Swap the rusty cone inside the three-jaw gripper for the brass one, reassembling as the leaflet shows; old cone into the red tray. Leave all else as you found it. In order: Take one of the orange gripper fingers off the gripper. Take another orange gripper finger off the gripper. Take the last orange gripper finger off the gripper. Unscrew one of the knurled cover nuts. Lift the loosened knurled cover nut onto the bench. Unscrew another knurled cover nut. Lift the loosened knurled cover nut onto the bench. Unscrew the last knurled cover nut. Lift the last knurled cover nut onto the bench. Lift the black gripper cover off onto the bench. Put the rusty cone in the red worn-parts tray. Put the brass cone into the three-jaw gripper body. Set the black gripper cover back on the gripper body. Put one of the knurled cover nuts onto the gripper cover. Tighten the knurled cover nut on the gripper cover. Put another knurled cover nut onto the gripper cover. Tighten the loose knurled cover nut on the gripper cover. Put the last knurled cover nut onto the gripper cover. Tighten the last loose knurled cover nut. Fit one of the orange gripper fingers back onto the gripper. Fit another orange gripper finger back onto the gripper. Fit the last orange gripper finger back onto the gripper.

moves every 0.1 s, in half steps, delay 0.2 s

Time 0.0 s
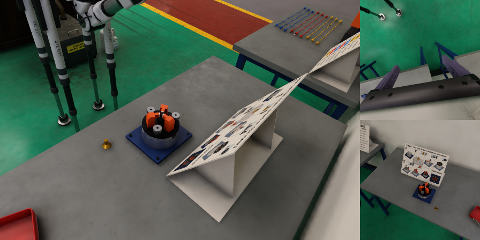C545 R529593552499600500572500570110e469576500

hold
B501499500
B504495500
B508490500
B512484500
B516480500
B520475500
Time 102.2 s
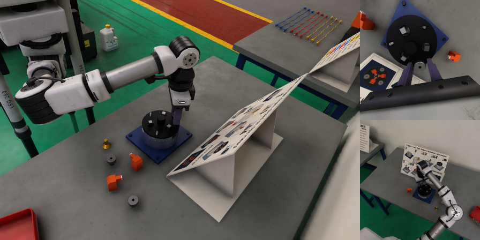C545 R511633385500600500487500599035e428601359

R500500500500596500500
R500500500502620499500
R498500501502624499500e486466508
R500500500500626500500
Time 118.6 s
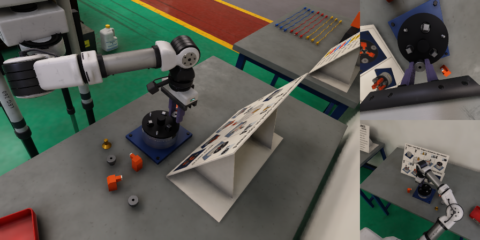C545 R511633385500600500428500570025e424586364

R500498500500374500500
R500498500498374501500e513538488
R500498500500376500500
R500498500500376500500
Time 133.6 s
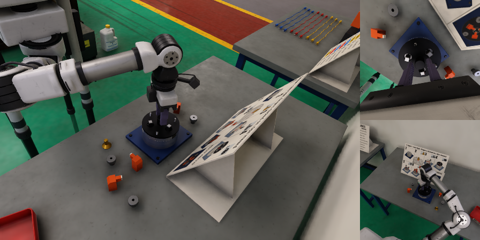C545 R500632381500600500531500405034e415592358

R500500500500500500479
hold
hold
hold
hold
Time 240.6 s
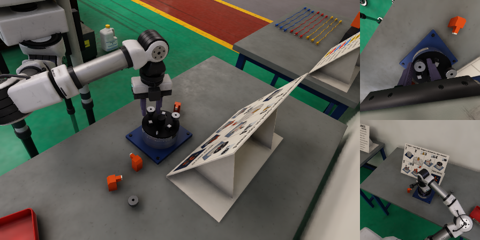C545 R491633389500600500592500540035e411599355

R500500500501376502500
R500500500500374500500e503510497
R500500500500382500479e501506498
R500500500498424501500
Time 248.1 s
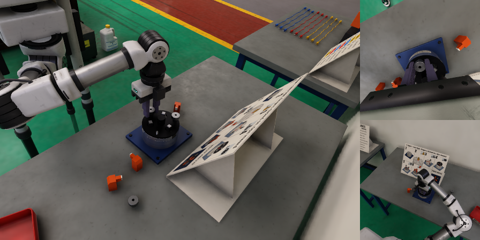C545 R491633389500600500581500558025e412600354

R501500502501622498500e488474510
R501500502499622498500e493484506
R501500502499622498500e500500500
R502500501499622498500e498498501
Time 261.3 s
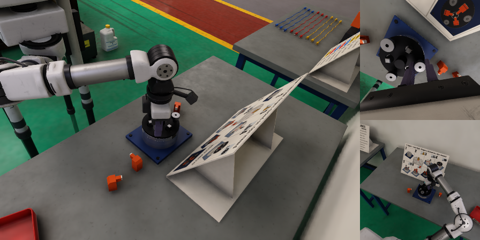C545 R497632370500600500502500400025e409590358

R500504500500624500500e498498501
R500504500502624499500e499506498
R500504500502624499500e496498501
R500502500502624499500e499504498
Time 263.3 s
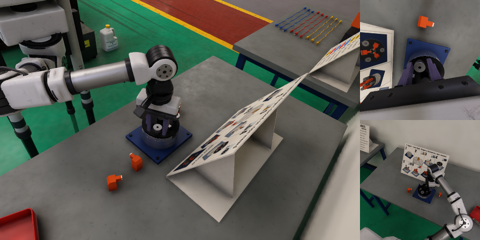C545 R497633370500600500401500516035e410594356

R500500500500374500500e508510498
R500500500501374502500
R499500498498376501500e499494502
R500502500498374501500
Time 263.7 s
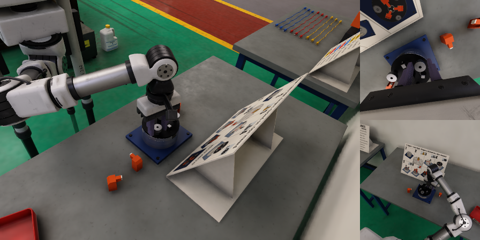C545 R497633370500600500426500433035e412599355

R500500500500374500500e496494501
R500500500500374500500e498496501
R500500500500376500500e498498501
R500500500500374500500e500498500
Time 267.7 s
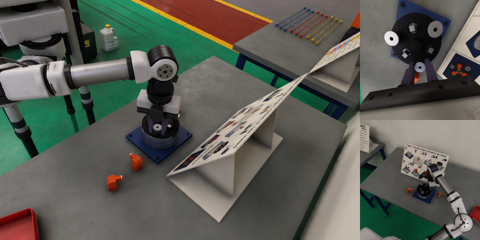C545 R497633370499600500596500473025e409590358

R501498502501624498500e501510496
R501498502499624498500e496500499
R501498502499626498500e499502498
R499498502499626498500e498498501
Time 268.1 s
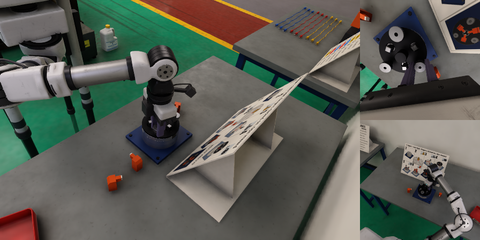C545 R497633370500600500539500408025e409591358

R499498502500626500500e500500500
R499498502500624500500e499496502
R499498502500624500500e500500500
R501498502502626499500e500498500
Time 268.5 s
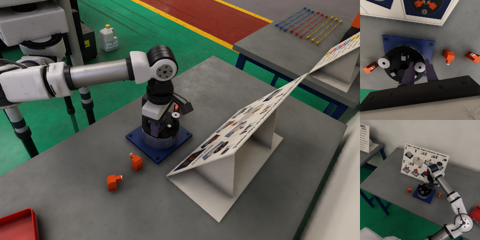C545 R497633370500600500452500412025e409591358

R501498502502626499500e499502498
R501498502499626498500e498498501
R501498502499626498500e500502500
R501498502501626498500
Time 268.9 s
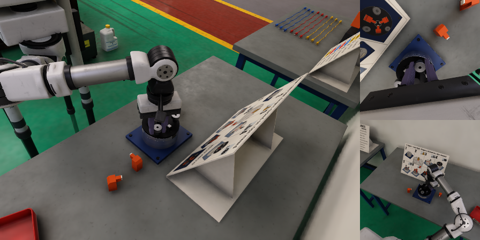C545 R497633370500600500404500472025e409590358

R501498502501624498500e498500501
R501498502501616498514
R501498502499576498510e498496501
hold
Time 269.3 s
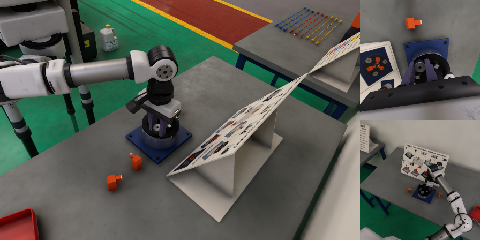C545 R497633370500600500425500566025e409589358

R501498502500504500500
R498500501500500500500
hold
R499500498500492500500
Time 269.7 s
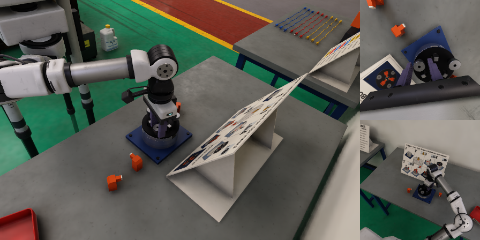C545 R497633370500600500451500587039e409588359

R499500498500450500500
R500500500500404500500
R500500500500380500500
R500500500500376500500
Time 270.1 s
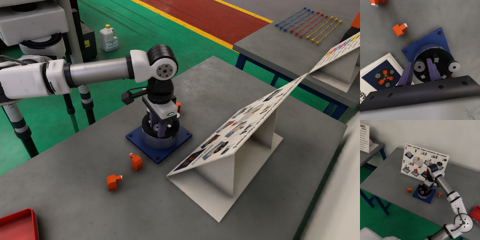C545 R497633370500600500440500580035e409590358

R502500499500374500500
R502500499498374501500
R500500500498374501500e505514496
R498500501498374501500
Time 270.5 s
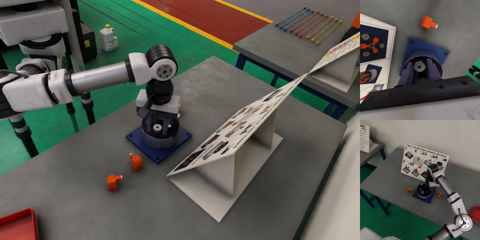C545 R497633370500600501400500505035e411597355

R498500501498376501500e502504499
R500500500500376500500e500498500
R500500500500374500500
R500500500500374500500e501494502
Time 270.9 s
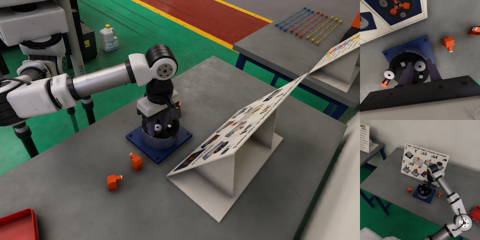C545 R497633370500600500434500425035e412600355

R502502499498374501500
R500498500498376501500e497490503
R500500500500374500500e500500500
R500500500500374500500e501494502
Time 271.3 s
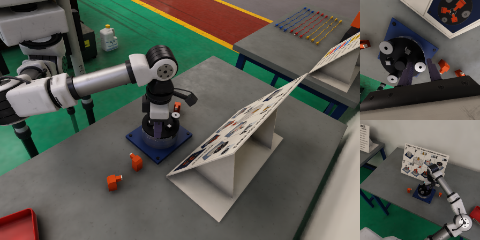C545 R497633370500600500517500402035e412599355

R500502500500374500500e500500500
R500500500498376501500
R500500500498374501500e500500500
R500500500498374501500
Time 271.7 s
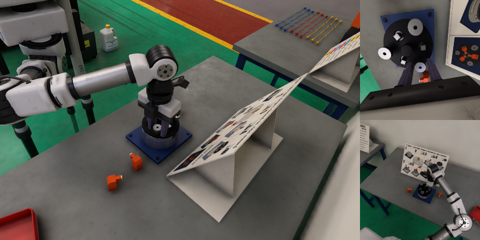C545 R497633370500600500588500452035e412599355

R500498500498374501500e499492502
R500500500501374502500e502498501
R499500498501376502500e501496502
R500500500500376500500e500498500
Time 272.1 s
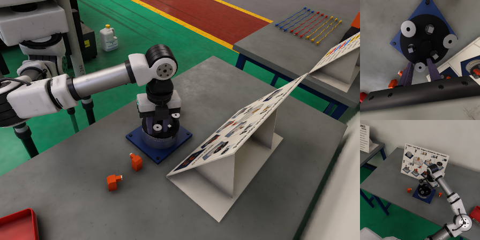C545 R497633370501600500592500539035e412600355

R500500500498374501500
R500500500498382501479
R500502500500424500500
R500500500500470500500
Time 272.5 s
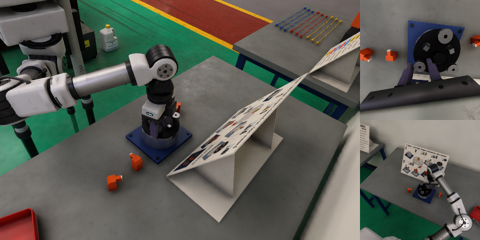C545 R497633370500600500538500592035e412600354

hold
hold
hold
hold
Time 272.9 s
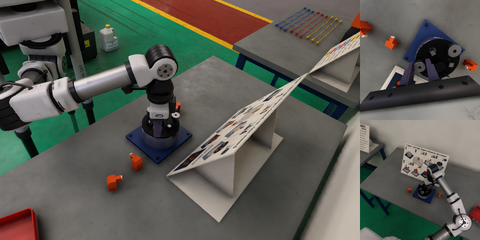C545 R497633370500600500494500600026e413602354

hold
R501500502500550500500
R501502502502600499500
R501502502502624499500e486464510
R501502502502624499500
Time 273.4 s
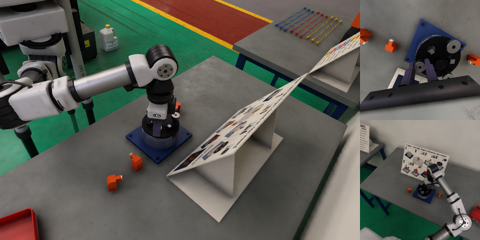C545 R497633370500600500517500599025e413602354

R501502502500626500500
R501502502500626500500
R501502502502626499500e493474510
R501502502502624499500e495488506
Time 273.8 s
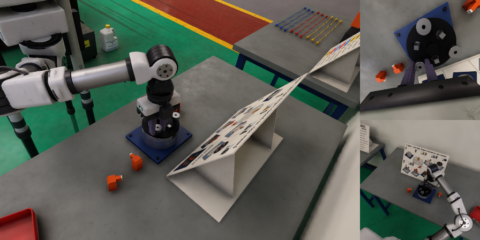C545 R497633370500600500587500549025e410594356

R501502502502624499500e498498501
R501502502501626498500e499502498
R501502502499626498500e499502498
R501502502500626500500e502502499
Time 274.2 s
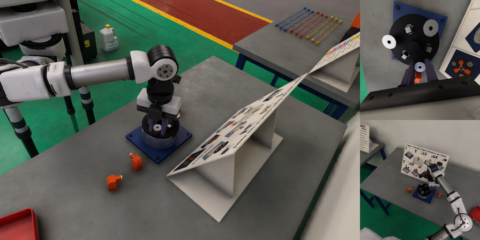C545 R497633370500600500593500463025e410590358

R499502502502626499500e498502499
R499502502501626498500e498502499
R499502502499624498500e498502499
R499502502500624500500e500500500
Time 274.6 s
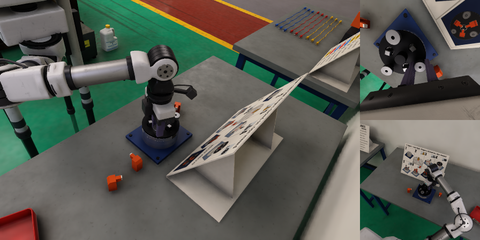C545 R497633370500600500539500408025e410590358

R499502502502626499500e500500500
R499502502502626499500e500500500
R499502502502626499500e500500500
R499502502502624499500e498502499
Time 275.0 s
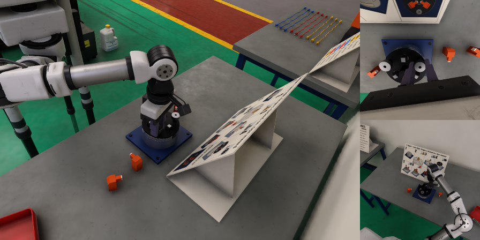C545 R497633370500600500443500418025e409590358

R499502502502624499500e500500500
R499502502502626499500e500500500
R499502502502626499500e501510496
R501502502502626499500e499504498
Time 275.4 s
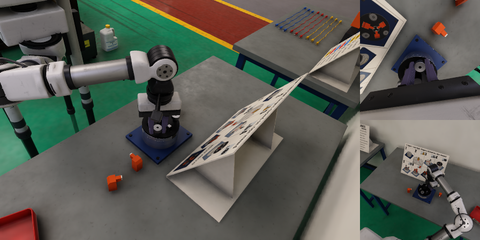C545 R497633370500600500400500493025e409590358

R501502504501626498500
R501502502499618498514
R501502502500576500510e495480510
hold
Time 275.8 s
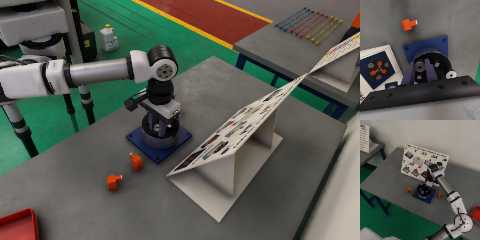C545 R497633370500600500432500574025e409589359

hold
hold
hold
R500500500500492500500
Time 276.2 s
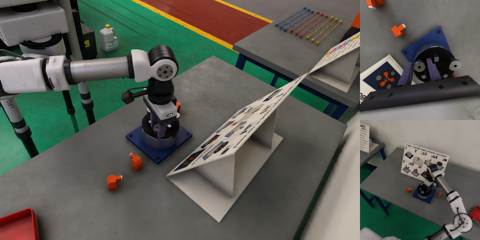C545 R497633370500600500451500587035e409586360

R500500500500450500500
R500498500500404500500
R500500500500380500500
R500500500500376500500
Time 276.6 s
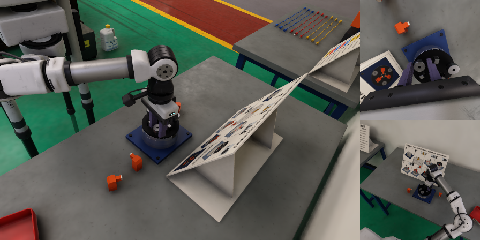C545 R497633370500600500432500573035e409587359

R500500500500376500500e512542484
R500500500500374500500
R500500500498374501500
R500500500498374501500e503510497
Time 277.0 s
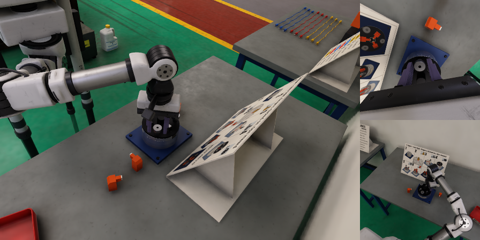C545 R497633370500600500400500494035e410595356

R500500500498374501500
R499500498500376500500e498496501
R500502500500376500500e498496501
R500500500498374501500
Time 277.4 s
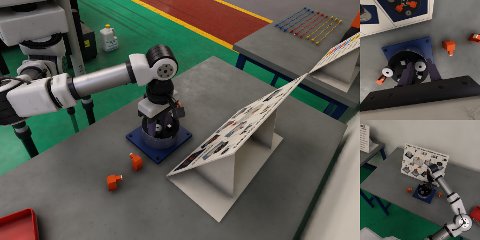C545 R497633370500600500443500418035e412599355

R500500500498374501500e500500500
R500500500500374500500
R500500500500374500500e496496501
R500500500500374500500e502498501
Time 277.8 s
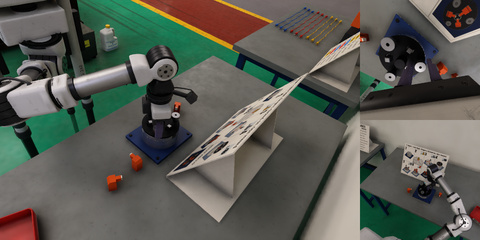C545 R497633370500600500518500402035e412600355

R500500500498376501500e499494502
R500500500498376501500e501494502
R500500500499374502500
R500500500501374502500e500500500
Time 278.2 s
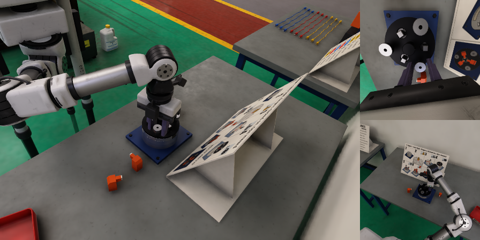C545 R497633370500600500593500462035e412599355

R500500500500374500500
R499500498500376500500e496496501
R500500500500374500500e498496501
R500500500498374501500
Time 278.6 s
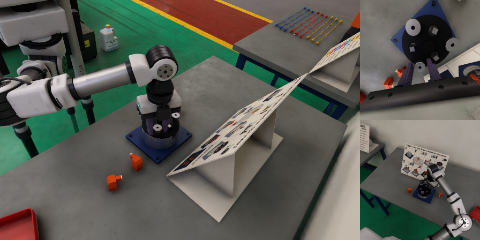C545 R497633370500600500587500549035e412600355

R500500500498374501500
R500502500498384501479e502504499
R500500500500424500500e495486504
hold
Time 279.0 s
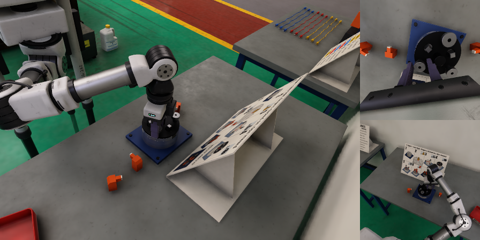C545 R497633370500600500517500599035e413602354

hold
hold
hold
hold
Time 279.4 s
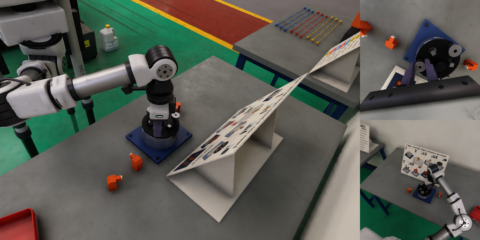C545 R497633370500600500494500600025e412600354

hold
R501502502500548500500
R501502502500598500500
R501502502500624500500
R501502502502626499500e489460513
R501502502502626499500
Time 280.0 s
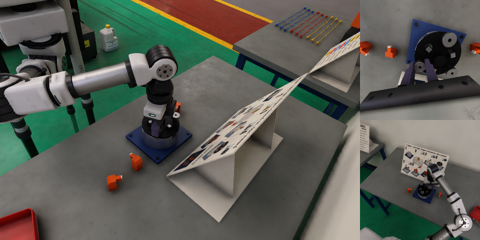C545 R497633370500600500537500593025e411598355

R501502502502626499500e495476510
R501502502502626499500e497492505
R501502502502626499500e500502500
R500502500502626499500e500500500
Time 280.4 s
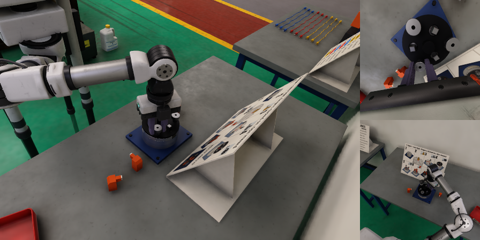C545 R497633370500600500592500539025e409591358

R500502500500626500500e499502498
R500502500500626500500e498500499
R501502502499626498500e501508496
R499502502499626498500
